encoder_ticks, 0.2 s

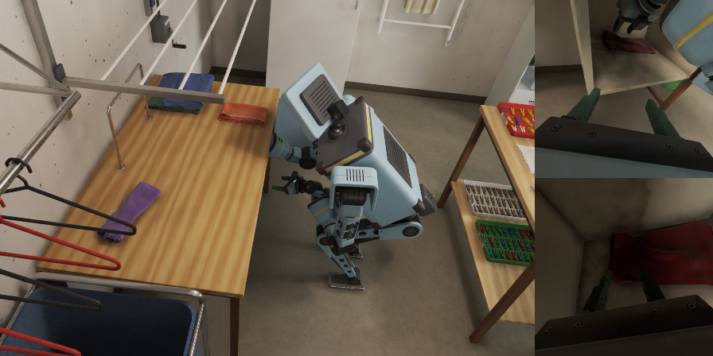R joints 70 5 -6 94 7 -73 2, 731 -226 513, 71 8 -70, 9 -100 -1, 50. L joints 40 2 -61 114 -42 -53 38, 435 -110 486, 82 -43 -39, -47 -88 -2, 80. Torso joints 102. Base. Camera 400 1460 1994, 5 -73 -69, -99 -12 6
2845,2100,1976,3119,2124,1221,2075,50,2498,2071,1354,3346,1573,1448,2475,80,102,0,0,2048

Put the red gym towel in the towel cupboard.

2849,2109,1961,3111,2131,1228,2052,50,2498,2071,1354,3346,1573,1448,2475,80,102,0,0,2048
